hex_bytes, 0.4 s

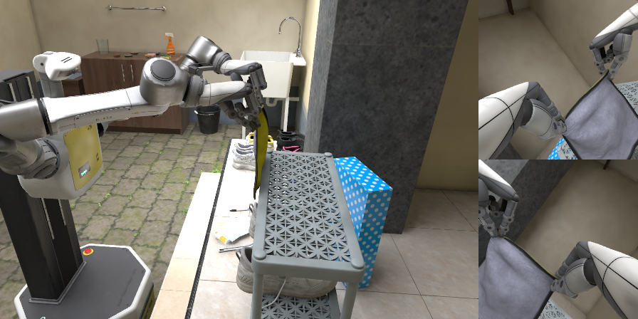R 39 283 756, 56 83 8, 82 -56 12, 0, tips 17 42 135, 18 55 136, 7 48 68, -11 47 60. L 60 283 936, 47 83 -29, -71 56 43, 0, tips 17 -41 135, 18 -55 135, 7 -48 68, -11 -46 60. Camera 972, 1 45 90, 100 -2 0

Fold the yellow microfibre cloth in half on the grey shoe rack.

717AC69E283C80B7FCFE980080080080080080080080080080080080068B5659D27D6806806FFF800800800800800800800800800800800800
